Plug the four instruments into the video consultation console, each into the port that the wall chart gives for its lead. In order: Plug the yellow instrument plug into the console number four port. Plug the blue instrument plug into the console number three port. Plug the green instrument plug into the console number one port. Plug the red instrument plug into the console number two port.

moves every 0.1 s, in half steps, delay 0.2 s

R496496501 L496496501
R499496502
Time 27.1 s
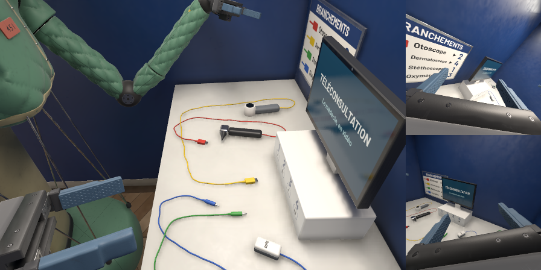C540 R479561293592507539539464415110e333636294 L541565488569507428434467433110e411643502

R502494508501498498500
R509490518502496493500e513502496
R517488529504492491500e517500495 L499498502
R524484541506490486500e523500493
R530480547510488483500e529504494
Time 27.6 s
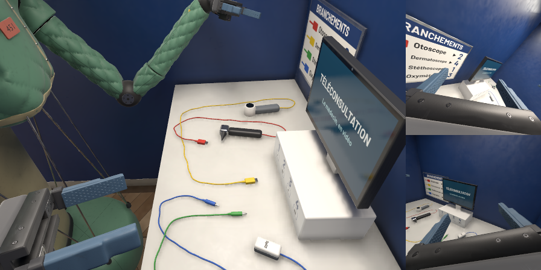C540 R481560295591504541539464416110e335636293 L541565488569507428434467433110e411643502

R535478556511486480500e536504494
R539474564512486478500e542504494
R542474567516488477500e546504493
R547476570521488477500e550506494
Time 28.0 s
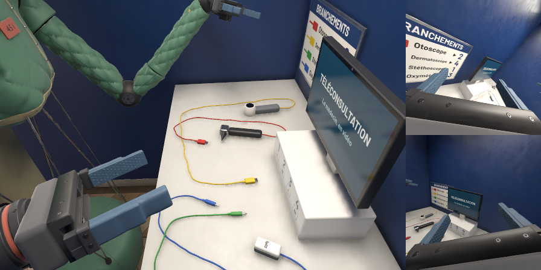C540 R488557306587490549543464417110e341637293 L541565488569507428434467433110e411643502

R550476571523490479500e555504495
R554478572527492480500e558502493
R556484571529496483500e561502495
R562494572530498487500e563502496
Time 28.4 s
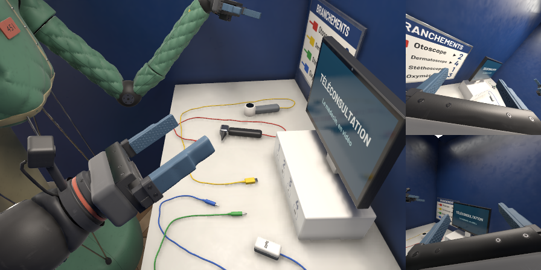C540 R499552320580469552544470415110e351638291 L541565488569507428434467433110e411643502

R566506570529502494500e565500496
R569524567530506502500e563500496
R573540573527510509500e567498495
R574556574522512519500
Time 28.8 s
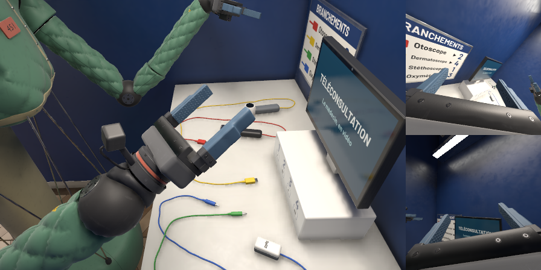C540 R513553335577453543542486410110e363638290 L541565488569507428434467433110e411643502

R575578578518512526500e565490494
R568598582512512534500e563488494
R561618589506512542500e562486492
R550630587499512548500e563480488
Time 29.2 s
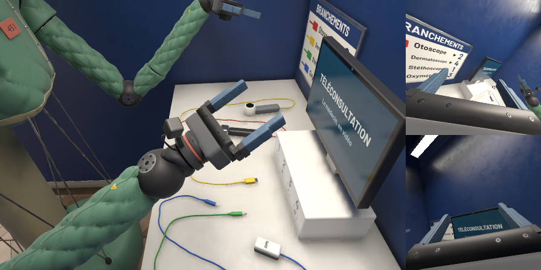C540 R530567351586458529535506407110e375637290 L541565488569507428434467433110e411643502

R537638585494510552500e565476486
R523636579491508555500e566472483
R508622564490506553500e563470482
R499610552488504551500e563468482
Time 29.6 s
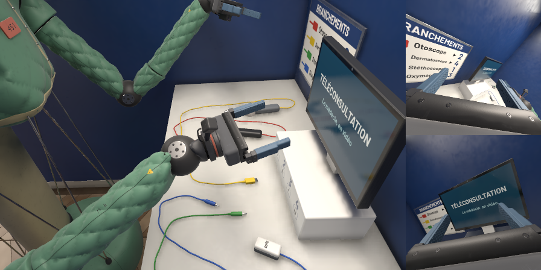C540 R540595368597490522523516404110e387634288 L541565488569507428434467433110e411643501

R489600541488502551500e561466482
R480588533487502549500e556466484
R472582527487502548500e554466486
R468572520486500544500e549470488
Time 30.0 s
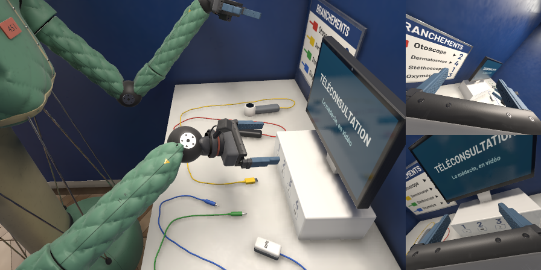C540 R539618378595527518514515402110e397628285 L541565488569507428434467433110e411643501

R465562514484500540500e543474492
R463552509485500535500
R464544506486498531500
R468536503489498526500
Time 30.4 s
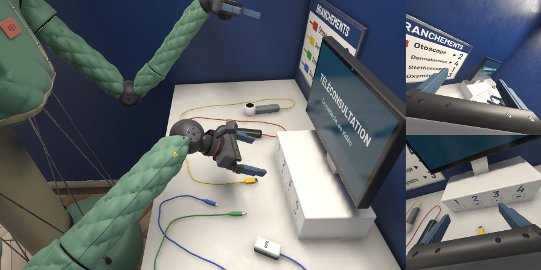C540 R533633382582555513510508401110e404622283 L541565488569507428434467433110e411643501

R471526502492498521500
R475520501492498517500
R482512501493498512500
R490504501
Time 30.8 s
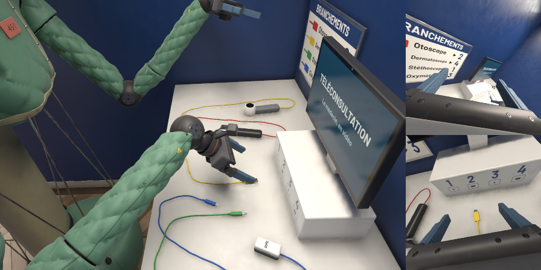C540 R527641382571570509511502401110e408619281 L541565488569507428434467433110e411643501

R496500501499500502500
hold
hold
hold
